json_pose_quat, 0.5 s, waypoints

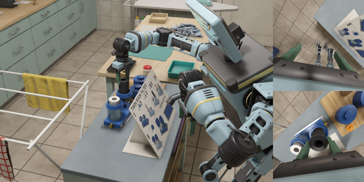R 550 -353 1012, -1 1 -100, -81 -59 0, 57. L 383 199 1082, 0 0 -100, 0 -100 0, 110. Base. Camera 802 1201 1876, -18 -84 -51, -98 21 -1
{"right": {"position": [0.550, -0.353, 1.012], "rotation": [0.003, -0.891, 0.453, 0.006], "gripper": 0.057}, "left": {"position": [0.383, 0.199, 1.082], "rotation": [0.001, 1.000, 0.000, 0.001], "gripper": 0.110}, "base": [0.000, 0.000, 0.000]}

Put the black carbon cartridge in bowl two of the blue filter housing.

{"right": {"position": [0.550, -0.353, 0.963], "gripper": 0.043}, "left": {"rotation": [0.000, 1.000, 0.001, 0.000]}}
